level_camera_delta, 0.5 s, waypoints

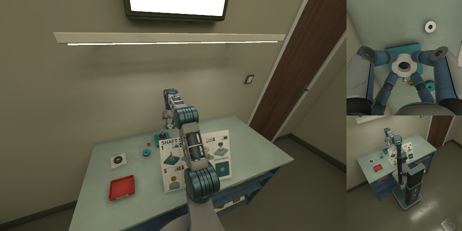R -25 570 707, 0 100 0, -60 0 -80, 43, tips 0 -31 157, 31 0 158, 0 32 157, -31 0 158. Base. Camera 726, 0 56 83, 100 0 0

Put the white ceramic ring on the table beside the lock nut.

R574592514500500500485t500510496i483500493m500486494r517500493 B500500500
